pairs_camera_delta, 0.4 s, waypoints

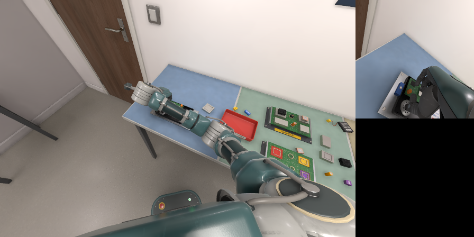R -84 -85 691, 4 49 87, 46 -78 42, 10, tips 17 29 106, 18 65 107, 6 43 74, -10 40 66, -22 39 60. Base. Head -11 57. Camera 586, 0 -55 -84

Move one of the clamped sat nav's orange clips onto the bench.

position x=+2 y=+10 z=+29 rotation rx=+0.4 ry=-0.2 rz=+0.0 grip=+1 thumb thumb_x=+0 thumb_y=+0 thumb_z=+0 index index_x=+0 index_y=+0 index_z=+0 middle middle_x=+0 middle_y=+0 middle_z=-1 little little_x=+0 little_y=+0 little_z=+0 | base forward=+0 left=+0 turn_left=+0.0
